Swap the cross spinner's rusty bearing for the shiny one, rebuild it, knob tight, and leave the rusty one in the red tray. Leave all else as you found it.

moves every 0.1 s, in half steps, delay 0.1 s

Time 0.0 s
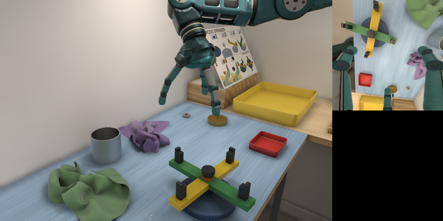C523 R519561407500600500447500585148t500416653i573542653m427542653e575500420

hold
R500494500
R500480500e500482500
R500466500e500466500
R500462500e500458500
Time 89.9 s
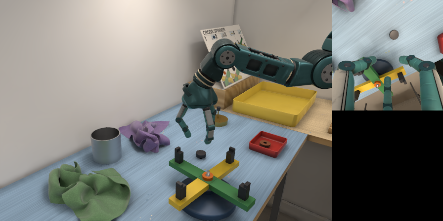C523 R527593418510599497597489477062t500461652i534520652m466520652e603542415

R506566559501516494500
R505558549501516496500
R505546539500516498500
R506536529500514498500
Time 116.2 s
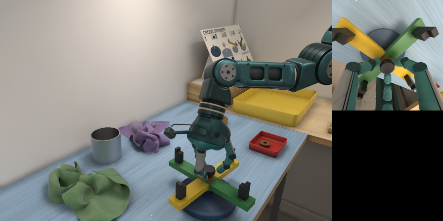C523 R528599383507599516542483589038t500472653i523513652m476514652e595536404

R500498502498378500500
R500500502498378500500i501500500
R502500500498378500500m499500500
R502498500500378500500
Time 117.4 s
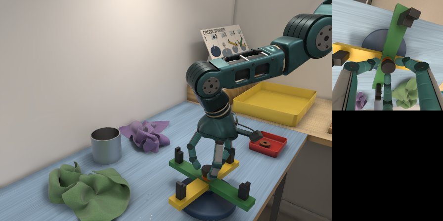C523 R527599384487599490422484440041t500471652i525514652m475514652e582520396

R498500502500378500500
R498500500502376500500
R498502498502376502500
R500500498500378502500
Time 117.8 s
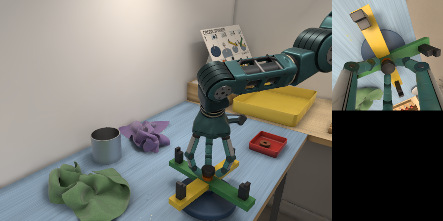C523 R527599384500599484498484401041t500471652i525514652m475514652e589527396

R500500500500378500500
R498500500500378500500
R498500500500378502500
R500500498500378502500
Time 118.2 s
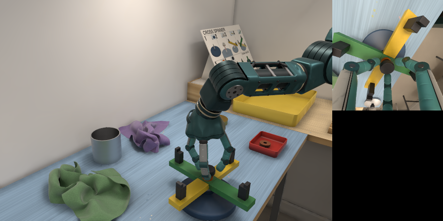C523 R527599383513599490575483436041t500471652i525514652m475514652e596535399

R500502498500386502500
R500500500500426502500
R500500502500472500500
hold
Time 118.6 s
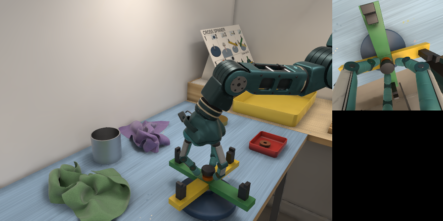C523 R527599383516599501599484504041t500471652i525514652m475514652e599538402

hold
R500500500498506500500t500502500i499499500m502499500
R500500500500512500500t500505500i497498500m504498500
R500502502500516500500m504498500
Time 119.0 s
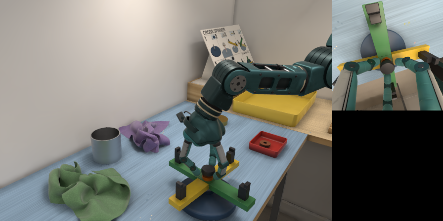C523 R527599383516599501599484505041t500471652i525514652m475514652e599538402

R500500500500524500500t500505500i497498500m504498500
R502500502500560500500t500500501i497498501m504497500
R502500502500598500500t500499500i497498501m500500499
R502500502500620500500t500502499i499499500m501499499
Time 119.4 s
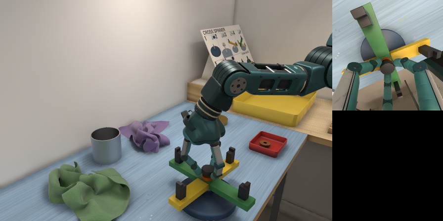C523 R527599383516599497597484482033t500475653i521512652m479512653e599538401

R502500502500624500500t500507498i496498498m506497498
R500500502502624500500t500510497i492495496m511493496
R502500502502624498500t500512496i489494494m514492494
R502498502500622498500m514492494
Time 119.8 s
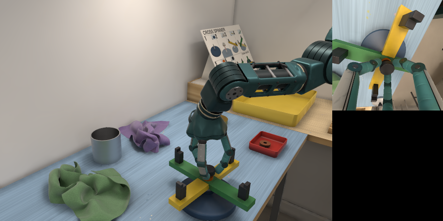C523 R527600383507599486548484414031t500476653i519511652m479512653e594533397

R502498502500622500500
R502498502500622500500
R502498502500622500500
R502498500498624498500
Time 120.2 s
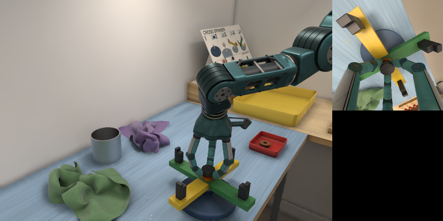C523 R527600383493599485464484408030t500476653i519511652m480512652e586525395

R502498500498624498500
R502498500498624500500
R502498500498624500500
R502498500498624500500
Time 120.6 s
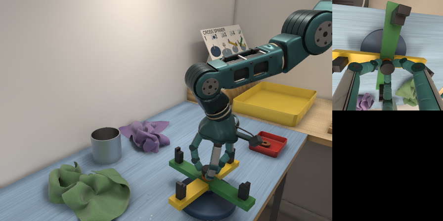C523 R527600383484599496406484470030t500476653i519511652m480512652e580517397

R502498500496624499500
R502498500496624501500
R502498500498624502500
R500498500498624502500
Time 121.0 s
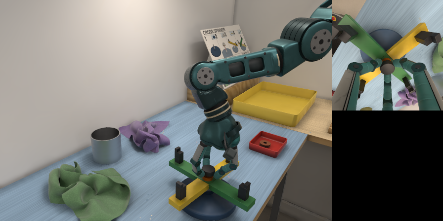C523 R527600383487599510417484554030t500476653i519511652m480512652e583522401

R500498500498624502500
R500498500497626504500
R500498500497626504500
R500498500499624504500t500511495i489494495m513494494
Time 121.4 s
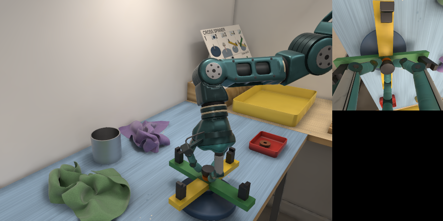C523 R527600383498599517479483596030t500476653i519511652m480511652e590531404

R500498502500624502500m513494494
R500498502500624502500m513494494
R500498500499616504500m513494494
R500498500501574506500i491495496m513494494
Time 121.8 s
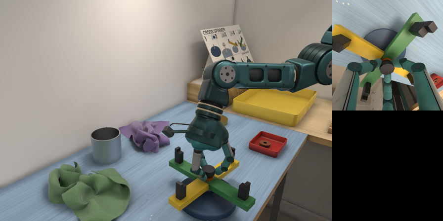C523 R527600384513598511570483569029t500475653i519511652m480511652e597537404

Rm513494494
R500498500500504502500m513494494
Rm513494495
Rm513494495
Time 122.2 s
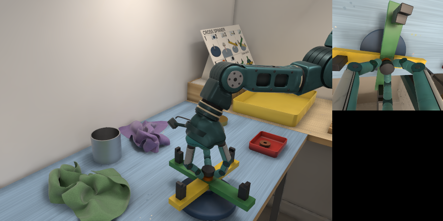C523 R527600383515599507589484543029t500476652i519511652m480511652e599538403

Rt500509497i493496497m510496496
R500496498502494502500t500503499i498499499m504498499
R500496498502486500500t500499500i501500500m500500499
R500496498500482500500t500499500m499501500
